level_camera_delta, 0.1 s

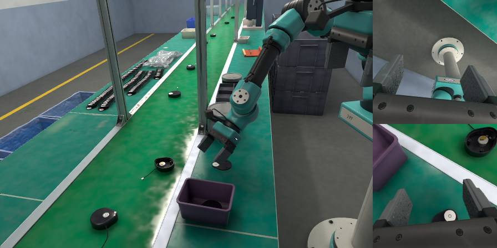R 54 517 752, -66 63 -41, -51 3 86, 84. L 295 162 483, 0 100 0, -12 0 99, 94. Camera 591, -2 47 88, 100 5 0

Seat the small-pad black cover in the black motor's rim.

R527506519504508499500 L500500500
